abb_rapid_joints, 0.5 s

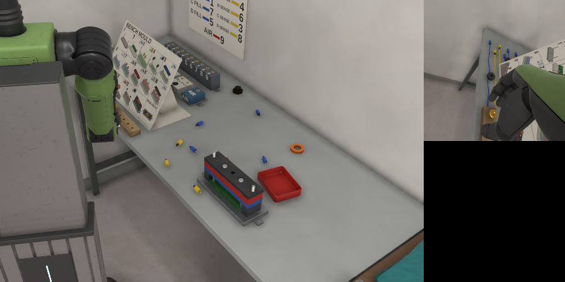R joints 18 -2 110 -96 -4, 531 -139 168, -8 -1 -100, 99 7 -8, 39, tips 15 20 125, 24 74 125, 6 74 125, -10 40 66. Torso joints 791. Base. Camera -1045 -261 1085, 78 -15 -60, -17 -98 2
MoveAbsJ [17.9,-2.1,109.9,-95.7,-4.0], vmax, fine, tool0;
g_MoveTo 38.9;
Set_thumb [15.1,19.8,124.6];
Set_index [24.2,73.8,125.3];
Set_middle [6.2,73.7,125.3];
Set_ring [-9.9,40.5,66.3];
Set_torso [791.2];
Set_base [0.0,0.0,0.0];

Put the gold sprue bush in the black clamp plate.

MoveAbsJ [18.7,3.0,96.0,-76.6,4.6], vmax, fine, tool0;
Set_thumb [15.3,19.7,124.6];
Set_index [24.3,73.8,125.4];
Set_middle [6.2,73.4,125.4];
Set_ring [-9.9,40.4,66.6];
